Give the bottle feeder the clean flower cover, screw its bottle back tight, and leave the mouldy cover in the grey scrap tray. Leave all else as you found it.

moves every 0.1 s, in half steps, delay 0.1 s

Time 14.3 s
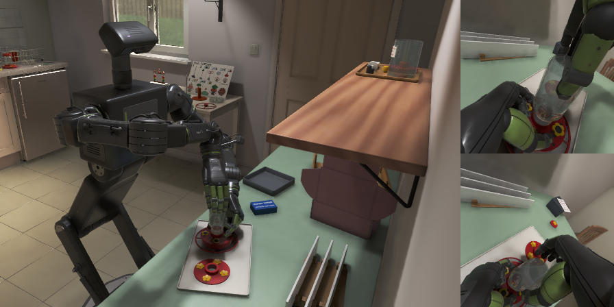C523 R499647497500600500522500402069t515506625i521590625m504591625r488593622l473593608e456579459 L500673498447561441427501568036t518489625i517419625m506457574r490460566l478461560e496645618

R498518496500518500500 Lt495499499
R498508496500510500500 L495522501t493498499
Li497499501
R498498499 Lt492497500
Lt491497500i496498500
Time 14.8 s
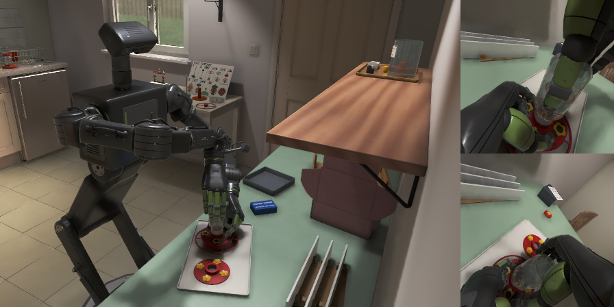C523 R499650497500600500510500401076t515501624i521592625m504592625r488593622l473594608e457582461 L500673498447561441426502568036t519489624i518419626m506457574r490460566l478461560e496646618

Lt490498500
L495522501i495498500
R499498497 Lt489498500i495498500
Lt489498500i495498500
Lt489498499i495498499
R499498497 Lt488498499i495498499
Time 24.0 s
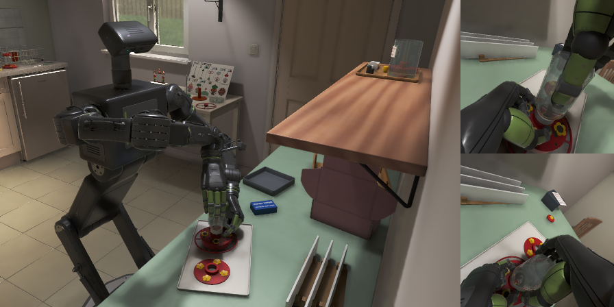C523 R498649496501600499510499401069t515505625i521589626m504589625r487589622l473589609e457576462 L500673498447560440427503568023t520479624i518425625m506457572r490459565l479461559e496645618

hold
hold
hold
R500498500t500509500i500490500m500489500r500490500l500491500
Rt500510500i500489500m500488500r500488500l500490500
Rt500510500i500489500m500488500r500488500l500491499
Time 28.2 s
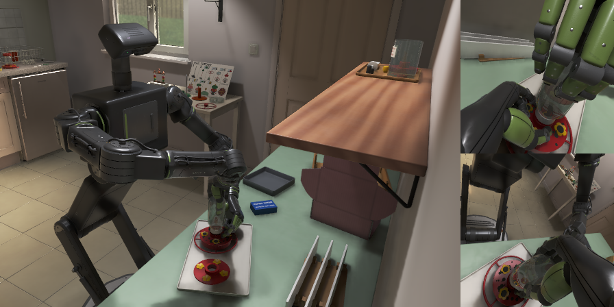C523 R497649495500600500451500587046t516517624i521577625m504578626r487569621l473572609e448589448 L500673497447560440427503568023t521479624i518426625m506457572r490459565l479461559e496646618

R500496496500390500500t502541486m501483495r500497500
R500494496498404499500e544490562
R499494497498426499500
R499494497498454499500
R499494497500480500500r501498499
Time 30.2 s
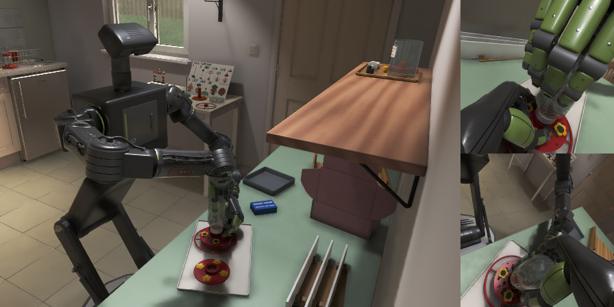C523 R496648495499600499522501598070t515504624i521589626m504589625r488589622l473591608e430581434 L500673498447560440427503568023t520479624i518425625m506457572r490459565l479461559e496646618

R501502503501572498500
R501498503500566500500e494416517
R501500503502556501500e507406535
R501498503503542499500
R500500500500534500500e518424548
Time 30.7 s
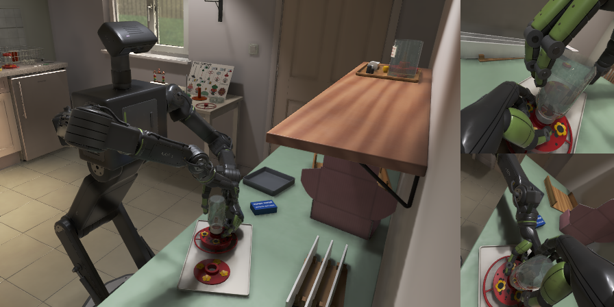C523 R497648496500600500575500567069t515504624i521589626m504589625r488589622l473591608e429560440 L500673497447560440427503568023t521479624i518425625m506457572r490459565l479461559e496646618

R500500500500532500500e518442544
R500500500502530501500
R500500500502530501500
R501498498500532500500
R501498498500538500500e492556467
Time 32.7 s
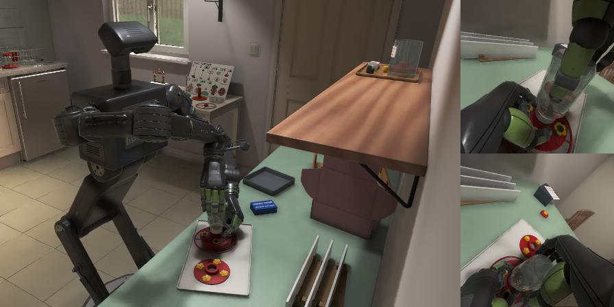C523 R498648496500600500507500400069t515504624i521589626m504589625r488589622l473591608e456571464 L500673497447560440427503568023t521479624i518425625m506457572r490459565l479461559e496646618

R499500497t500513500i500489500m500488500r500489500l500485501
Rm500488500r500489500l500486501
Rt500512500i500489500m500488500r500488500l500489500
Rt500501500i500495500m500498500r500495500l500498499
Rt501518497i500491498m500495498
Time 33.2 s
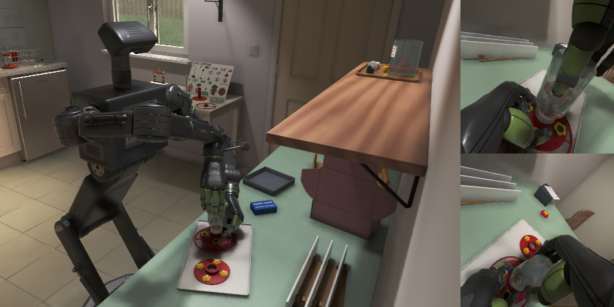C523 R498648495500600500508500400051t515514625i521579626m504580626r488575622l473576609e456571464 L500673497447560440427503568023t521479624i518425625m506457572r490459565l479461559e496646618

Rt502534491i500484497m500491497l500501500
Rt503542486i499479495m500488496
Rt503539488m500487497
Rt504541486i499475495m501483496r500496500l500497500
Rt504540486
hold
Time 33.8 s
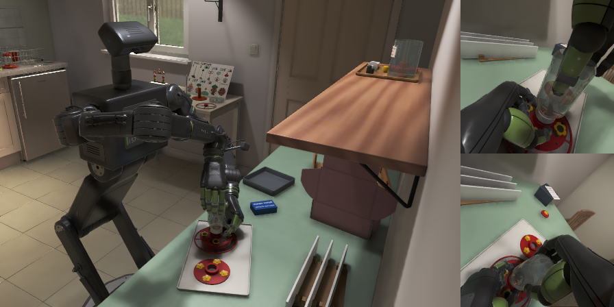C523 R498648496500600500508500400047t515517624i522579625m503580625r488574622l473575609e456571464 L500673497447560440427503568023t521479624i518425625m506457572r490459565l479461559e496646618

hold
hold
R499498497500478500500
R498498499500450500500
R497498498500422500500e467476461
R497498498500402500500
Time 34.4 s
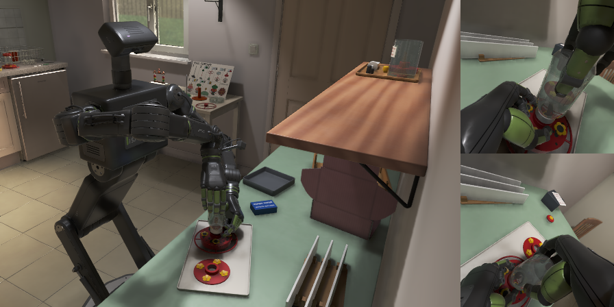C523 R498648496500600500525500403047t516517624i522579626m504580626r488572622l473574609e455570461 L500673497447560440427503568023t521479624i518425625m506457572r490459565l479461559e496646618

R496498500500394500500e442478437
R496498500500390500500
R496498500500390500500e425490431
R494498499501392498500
R494498499502398501500e432488454
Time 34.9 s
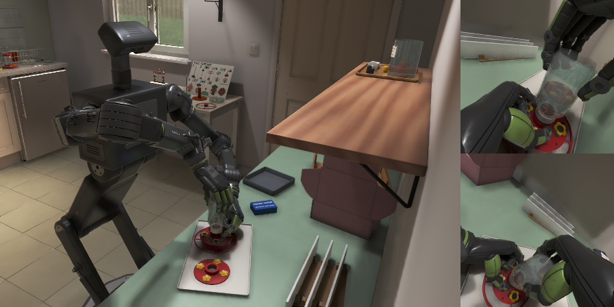C523 R497648496499600500594500465047t517518624i522579626m504580626r488572622l473574609e440565445 L500673497447560440427503568023t521479624i518426625m506457572r490459565l479461559e496646618

R494500499502404501500
R496500500502422501500e473466498
R496498500502444501500t501539486i498474494m501482495r500496499
R496500500502458501500
R497500498500464500500
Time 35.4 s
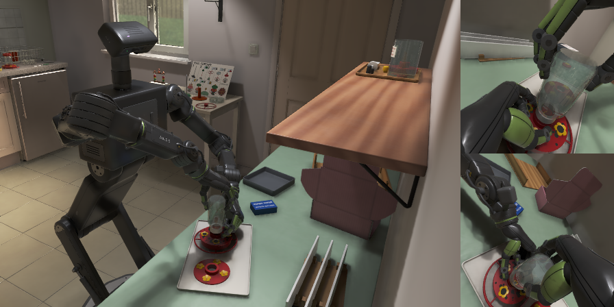C523 R496648496500600500590500543047t516518624i521580626m504580626r487571622l473574609e429557441 L500673497447560440427503568023t521479624i518426625m506457572r490459565l479461559e496646618

R497498498500466500500r501498499e500498500
R497498498500468500500
R498498496502462501500
R498498496501452503500r500496499
R496498495499444502500
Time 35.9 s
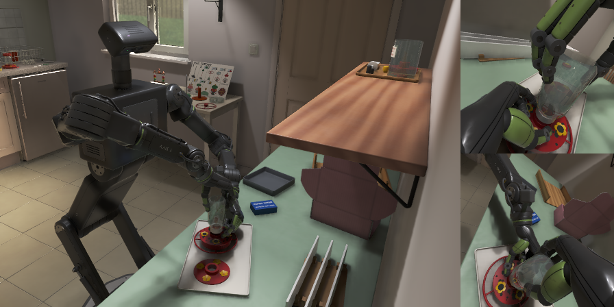C523 R496648495500600500570500571047t516518624i521580626m504580626r488571622l473574609e427568435 L500673497447560440427503568023t521479624i518426625m506457572r490459565l479461559e496646618

R496498495500440500500
R498498496502424501500
R499498495501406503500t501539486r501498499e549560520
R499498495499394502500 Le497504501
R499498495499390502500e577528554
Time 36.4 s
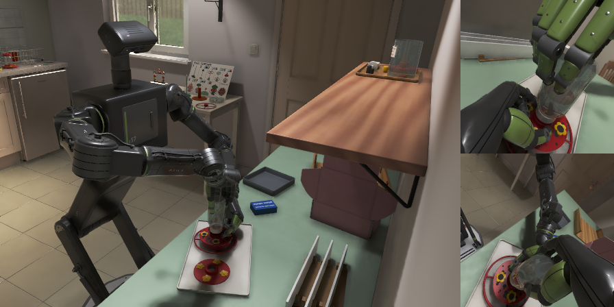C523 R496648495500600500517500598047t516518624i521580626m504580626r487571621l473574609e432583435 L500673497447560440426503568023t521479624i518426625m506457572r490459565l479461559e496645618

R499498497501388503500r501495499
R501498498499390502500e581508575
R501498498500390500500
R501496498498390499500t502540486r500497500e560496574
R501496498500406500500 Le499508502
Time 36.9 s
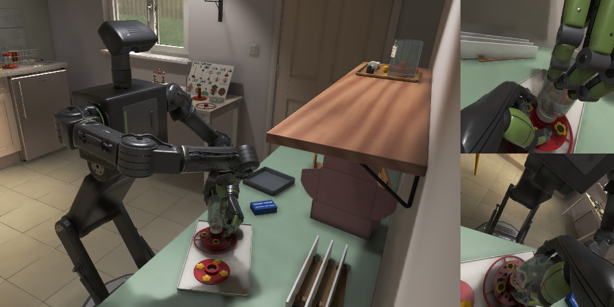C523 R497648494500600501419500559047t515517624i521579625m504580626r487571621l473574609e454588456 L500673497447560440427503568023t521479624i518425625m506457572r490459565l479461559e496645618

R503496499500428500500r500498500e530488546
R500496500500456500500r501500500
hold
hold
R498484499r500497499 L497522505507500500500i498498500
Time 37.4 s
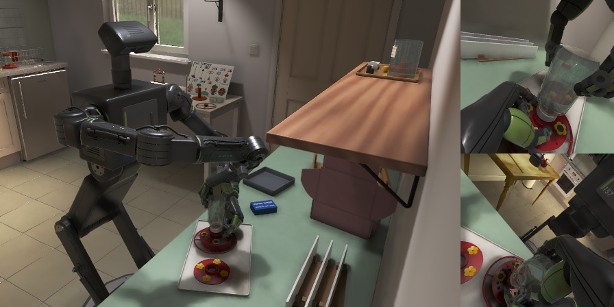C523 R497647494500600501401500517047t515517624i521579625m504580626r488572622l473574609e458586462 L500673497447560440427503568023t521479624i518425625m506457572r490459565l479461559e496646618

R496466495 L497516505506500501500t494503500i498497500m500500501
R483460478500510500500 L498508503504500500500t494506500i498495500r500501501
R467468461500522500500 L499500502503500499500t494509501i498493501m500500502l500500501
R456482445500530500500e452486436 L498494499500500500500t494509501
R449492437500534500500e439488430 L497492498501500498500t494509500i497494500
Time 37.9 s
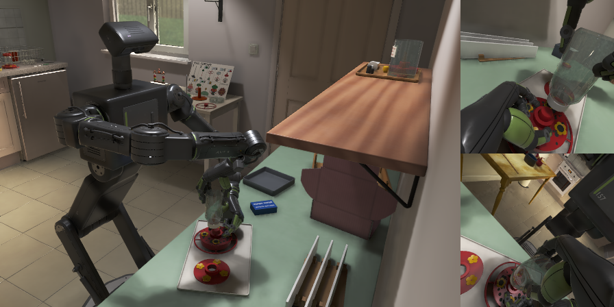C523 R494640488500600500404500527047t515517624i521579625m504580626r487571621l473574609e451582452 L500673497447560440427502568029t519483624i517420626m506457574r491460566l479461559e496646618

R447498433500536500500e432494431 L494492499506500494500t494507500i498498500
R445498432500536500500 L492492498511500490500t495506499
R447498433500536500500 L491492495517500487500i500501500
R447498433500536500500 L490492494521500485500
R447498433499536502500e426498455 L492492493518500485500t498501500
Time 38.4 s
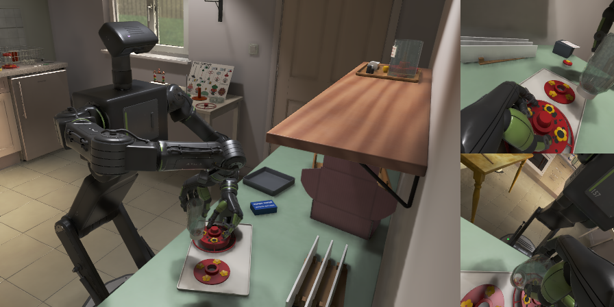C523 R480639470500600500418500557047t515517624i521579625m504580626r487571621l473574609e431582435 L499672497451569447427501568040t513491624i515417626m506457574r491460566l479461560e497646614

R449498434499536502500e425496462 L493494496513500489500t501498500
R449498434500536500500e425498466 L496500500507500492500t502497501
R448498436500536500500 L497504501502500497500t502497500
R449498437500534500500 L499504502
R451498438500534500500
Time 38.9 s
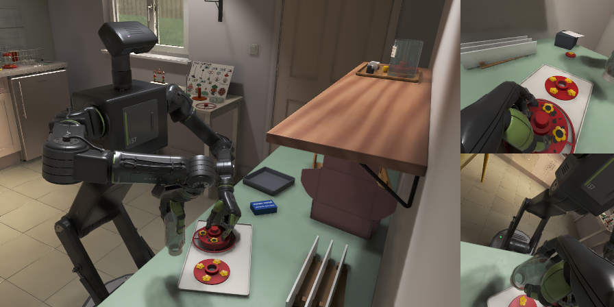C523 R467639451500600500442500581047t515517624i521579625m504580626r487571621l473574609e410582425 L498672496456577453427500568037t515490624i515418626m506457574r491460566l479461560e497647612

R461498448500528500500 Lt500499500
R472498465497520501500
R484498483497510501500
hold
Lt499499500
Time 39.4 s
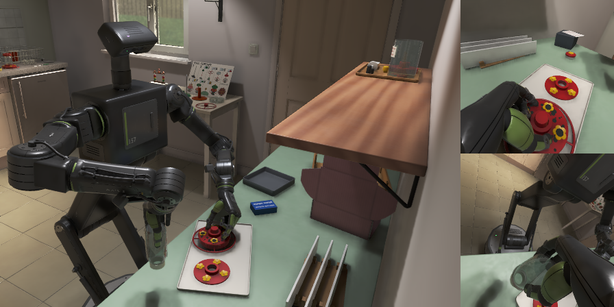C523 R459639441500600499458500591047t515517624i521579625m504580626r487571621l473574609e400583423 L498672496456577453427500568037t516489624i515418626m506457574r491460566l479461560e497647612

hold
hold
hold
R500496504
Lt498499500
hold
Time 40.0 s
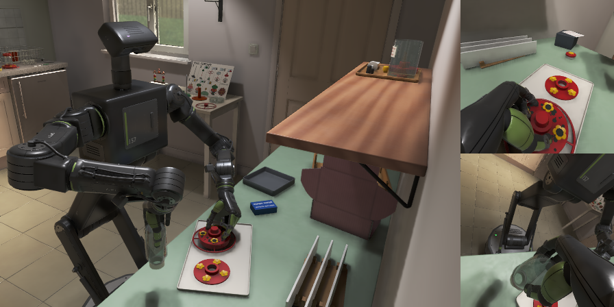C523 R459639441500600499458501591047t515517624i521579625m504580626r487571621l473574609e400583423 L498672496456577453427500568037t516489624i515418626m506457574r491460566l479461560e497647612

R500498504
hold
hold
L499484502i500501500
L496472502
L492478505t500499500
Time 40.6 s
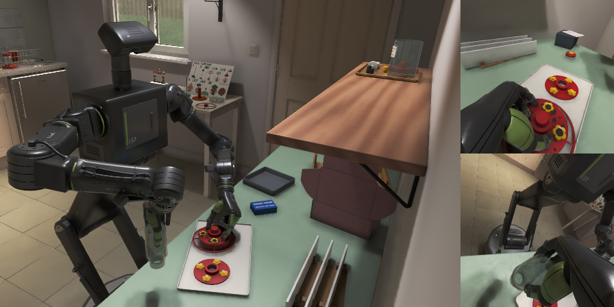C523 R459639441500600499458501591047t515517624i521579625m504580626r487571621l473574609e400583423 L498670496456577453427500568036t514488624i515418626m506457574r491460566l479461560e498646611

L489496510t501500500
L490510508
L495516504
L498510503
hold
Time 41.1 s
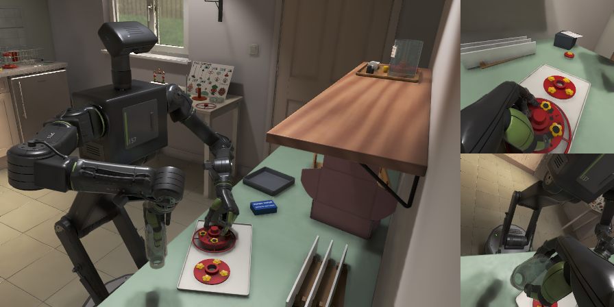C523 R459639441500600499458501591047t515517624i521579625m504580626r487571621l473574609e400583423 L497671497456577453427500568036t515488624i515418626m506457574r491460566l479461560e497647613

hold
hold
L499498502t500488500i500512500
hold
Lt500489500i500511500
Lt500501500i500502500
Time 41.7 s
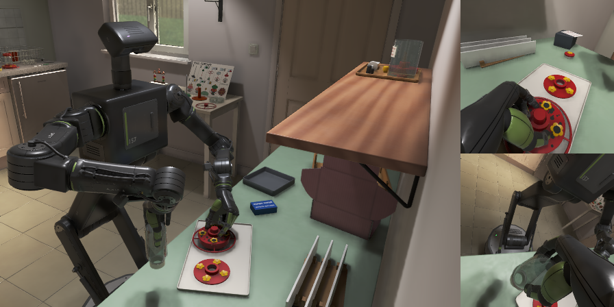C523 R459639441500600499458501591047t515517624i521579625m504580626r487571621l473574609e400583423 L497671497456577453427500568023t515480625i515427626m506457574r491460566l479461560e497647613

Lt501497499i501507498m500500499l500500499
Lt501491498i501512497m500500497r500500497l500500497
Lt501485497i502515496l501500497
Li502513497m500500497r500500497
L499492502t501485497i502514497m500500497r500500497l501499498
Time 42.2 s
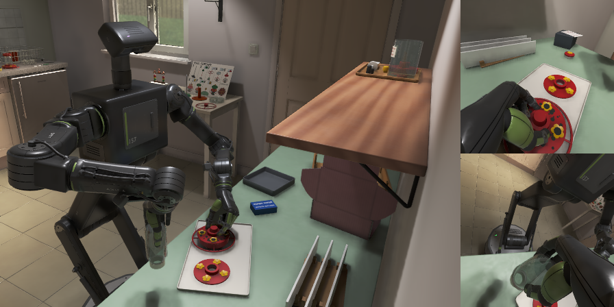C523 R459639441500600499458501591047t515517624i521579625m504580626r487571621l473574609e400583423 L497671497456577453427500568022t515480624i515429625m506457572r491460563l479461557e497647613

L499484502m500500497l500500498
L501472503m500500497r500500497l500500498
L501462503i501514497m500500497r499500497l500500498
L501458503
L499462502499500502500m500500497r500499498l500499498
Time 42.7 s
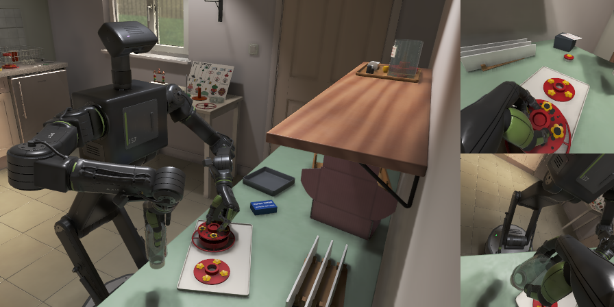C523 R459639441500600499458501591047t515517624i521579625m504580626r487571621l473574609e400583423 L497666497456577453427500568022t515479624i516429625m506456568r491460560l479460554e498645612

L499474502
L499486502
Lm500499498r499499498l500499498
hold
hold
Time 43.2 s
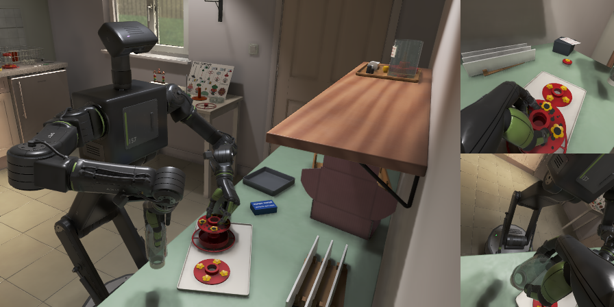C523 R459639441500600499458501591047t515517624i521579625m504580626r487571621l473574609e400583423 L497661497456576453427500568022t515479624i515429625m506456563r490459556l478459551e500644611

L510478515500494500500m500499499r500498499
L521456531500488500500
L537442548500480500500
L545442560500478500500
L554452573500476500500
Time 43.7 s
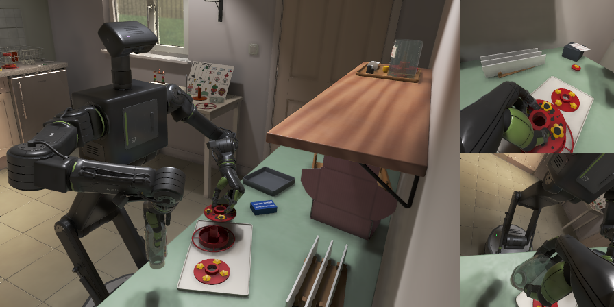C523 R459639441500600499458501591047t515517624i521579625m504580626r487571621l473574609e400583423 L504650506462576448419500558023t515479624i515429625m506455563r490457556l478458551e502639619

L560470578500476500500e493468573
L563486585500476500500
L560494586500476500500
Rm502482495r501499500 L559498587500476500500
L557498588500478500500
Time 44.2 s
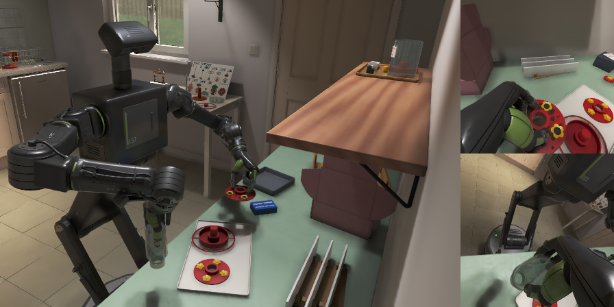C523 R459639442500600499458501591047t515517624i521579625m504580626r487571621l473574609e400583423 L521646528475576440408500538023t515479624i515429625m506455563r490457556l478458551e498628641

L553498590500478500500
L552500592500478500500
L549500593500478500500
L548498595500478500500
L545498595500478500500
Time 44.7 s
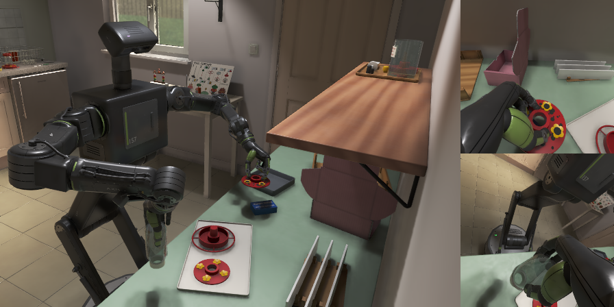C523 R460639442500600499458501591047t515517624i521579626m505580626r488571622l473574609e400583423 L535646553488576436402500518023t515479624i515429625m506455563r490457556l478458551e490603660

L541498595501478498500
R498498499 L534498595503478499500e480364506
Re503494499 L529498599502476501500e462414512
L526500604499474502500e449454523
L518506602500474500500e447482526
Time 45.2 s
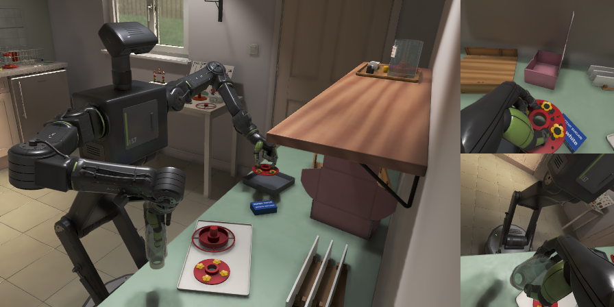C523 R460639441500600499458501591047t515517624i521579626m505580626r488571622l473574609e401582423 L545646579502577436400500497023t515479624i515429625m506455563r490457556l478458551e482573664

L512520584500478500500e457510525
L511530567500480500500e465532523
L509536555500482500500e471544520
L505538543500484500500e474550519
L501536533502488501500e477552514
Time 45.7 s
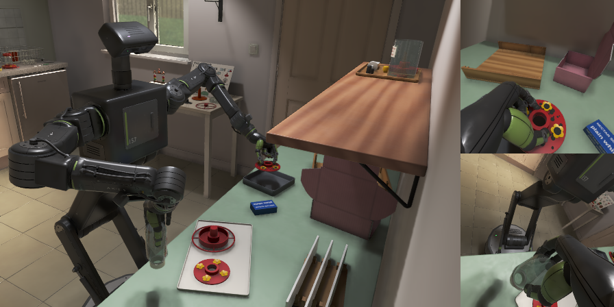C523 R460639442500600499458501591047t515517624i521579626m505580626r488571622l473574609e401582423 L548654597514576437402500479023t515479624i515429625m506455563r490457556l478458551e471581670

Re500498500 L501538526502490501500e479556511
Re500496500 L502538527500490500500e478556510
L502540524500488500500e475558506
L502542524501488498500e475564503
L500532516500492500500e477550503
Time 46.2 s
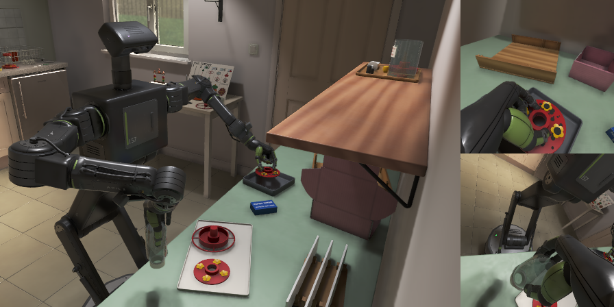C523 R460639442500600499458501591047t515517624i521579626m505580626r488571622l473574609e401582423 L550665604520577439405500469023t515479624i515429625m506455563r490457556l478458551e465597672

L497514505e491524499
Le500502500
hold
L498498499
Rt503540486r500498500
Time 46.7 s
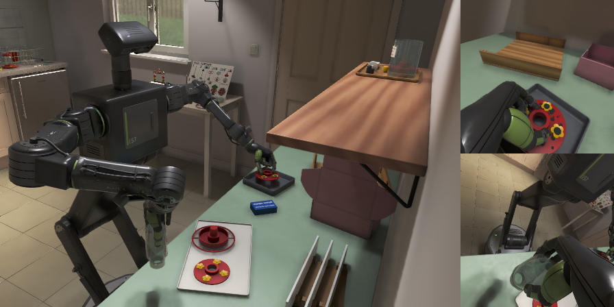C523 R460639442500600499458501591047t515517624i521579626m505580626r488571622l473574609e401582423 L550668605520577439405500468023t515479624i515429625m506455563r490457556l478458551e464600672

L500502500
L501508498
Rr501500500 L501512498
L501514498
L500512500
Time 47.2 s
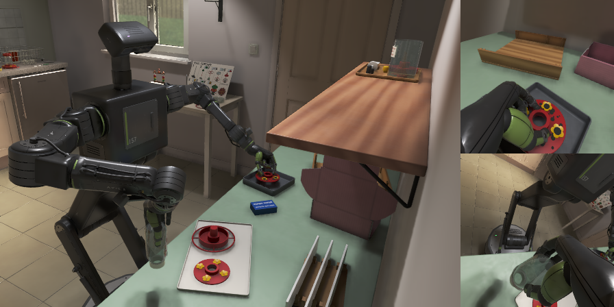C523 R460639442500600499458501591047t515517624i521579626m505580626r488572622l473574609e401582423 L550671605520577439405500468023t515479624i515429625m506455563r490457556l478458551e465602672

Rr500498500 L498506499
hold
hold
Rt504540486r501500500
L499498502
R497500501 L499500502
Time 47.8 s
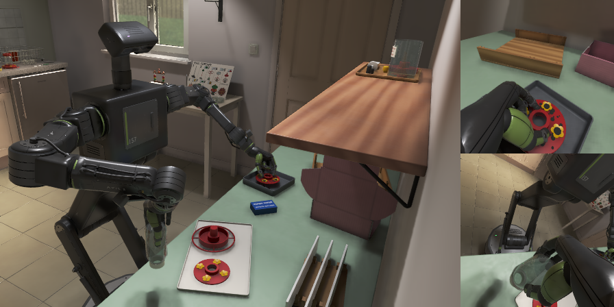C523 R460639442500600499458501591047t516517624i521579626m505580626r488572622l473574609e401582423 L550672605520577439405500468023t515479624i515429625m506455563r490457556l478458551e464604671

R497502501 L497502501
R497504501e498510499 L497502501e497508501
R498506499e498514499 L497504501e497510501
R498506499 L498506499e500510500
R498506499 L498506499e500510500
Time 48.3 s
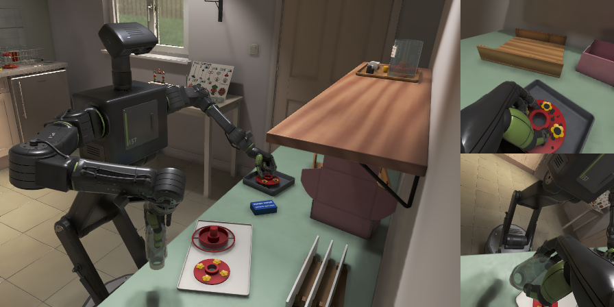C523 R460641442500600499458501591047t516517624i521579626m505580626r488572622l473574609e401584423 L550673605520577439405500468023t515479624i515429625m506455563r490457556l478458551e464606671

R497508501 L497506501e500508500
R497508501 L497506501e500508500
R497508501 L498506499e499508502
R497508501 L498506499
R498506499e500506500 L498506499e500508500
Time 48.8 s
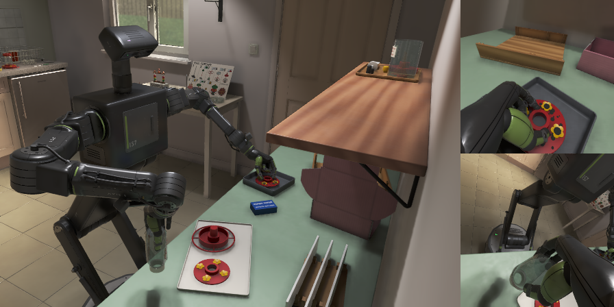C523 R460643442500600499458501591047t516517624i521579626m505580626r488572622l473574609e401587423 L550676605520577439405500468023t515479624i515429625m506455563r490457556l478458551e464608671

R498504499e500506500 L497506501e500508500
R497504501 L497504501e500508500
R497504501 L497502501
Lt500486497
R498496499 L498496499
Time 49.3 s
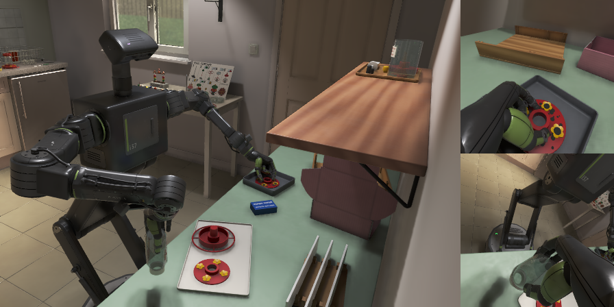C523 R459645442500600499458501591047t516517624i521579626m505580626r488572622l473574609e401588423 L550677605521577439405500468023t515479624i515429625m506455563r490457556l478458551e464610672

hold
Rt502540486r500499500 L500498500
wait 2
Lt500492499i501508499
Lt500499500i500501500
L498496499t500502500i500498500
Lt500504500i500496500
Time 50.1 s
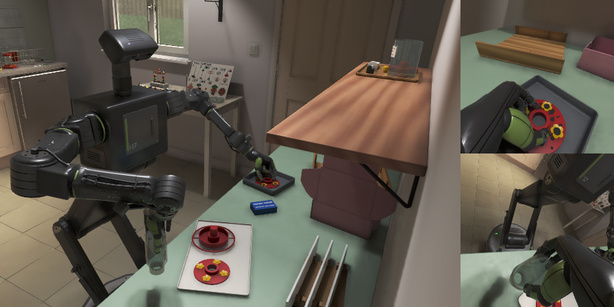C523 R460644442500600499458501591047t516517624i521579626m505580626r488572622l473574609e401588423 L550677605520577439405500468025t514481624i515427626m506455563r490457556l478458551e464609672

Lt500509500i500491500m500501502r500501502l500501501
Li500491500m500502506r500501504l500501503
Lt501505500i500494500m500502507l501502506
Lt501501500m500501507r500501506
L498486499500502500500m500500506l500501502
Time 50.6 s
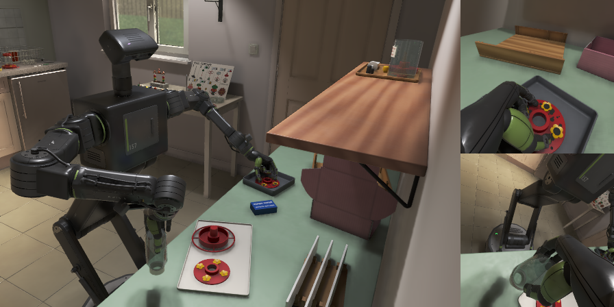C523 R460644442500600499458501591047t516517624i521579626m505580626r488572622l473574609e401588423 L550677605520577439405500468036t515489624i515418626m506457570r490459560l479461556e464609672

L498460496500508500500r500500503l500500502
L498432492500514500500r500500502
L497412486500518500500r500500502e496446507
L495402474500522500500m500500501l500500502
R497500501 L492404455499526497500r500501501
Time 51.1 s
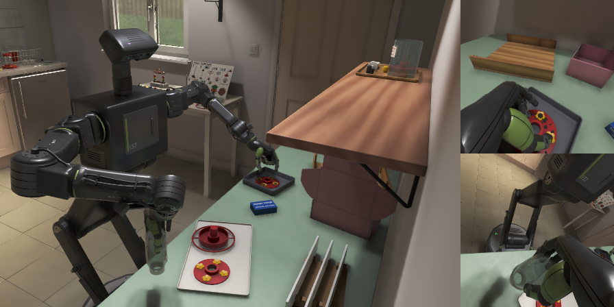C523 R460644442500600499458501591047t516517624i521579626m505580626r488572622l473574609e401588423 L550659602512577437402499481036t515489624i515418626m506457574r490459565l478461558e464597673

L488418432499530497500r500501501
L484444411500528500500l501500501
L479470396500526500500
L475488391500526500500
L471494394498524499500
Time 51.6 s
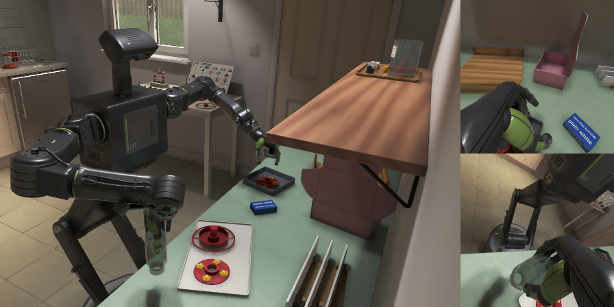C523 R460645442500600499458501591047t516517624i521579626m505580626r488572622l473574609e401588423 L545646577496577436400500506036t515489624i515418626m506457574r490460566l479461560e476594669

L464496394498524499500
L458498395500524500500
Rt501540486 L453498397500524500500
L452496398500522500500
L451496400500522500500
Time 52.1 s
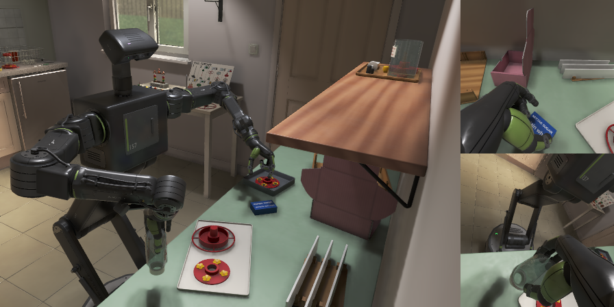C523 R460645442500600499458501591047t515517624i521579626m505580626r488572622l473574609e401588423 L534646549482577439404500528036t515489624i515418626m506457574r490460566l479461560e495597657

L449498399498524499500e569506432
L451498400498524499500
L453496399500522500500
L454498398500522500500
L457498397500524500500
